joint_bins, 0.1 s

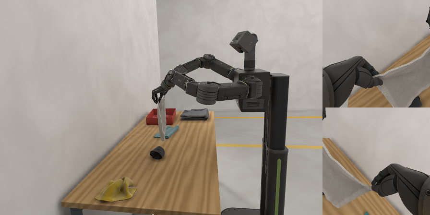R joints 123 38 -119 102 72 -48 65, 606 -122 397, 16 7 -98, 97 17 17, 0, tips 12 39 102, 17 48 106, 4 46 104, -11 42 103, -23 43 92. L joints 93 47 -80 103 64 -63 57, 603 126 397, 14 -23 -96, -98 12 -17, 0, tips 13 -32 106, 17 -44 106, 3 -43 107, -11 -39 102, -23 -40 92. Torso joints 814. Base. Camera 303 1505 676, 19 -96 -22, -98 -19 -6

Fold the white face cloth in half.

128 128 128 128 128 128 128 0 128 128 128 128 128 128 128 128 128 128 128 128 128 128 128 128 128 128 128 128 128 128 1 128 128 128 128 128 128 128 128 128 128 128 128 128 128 128 128 118 108 128
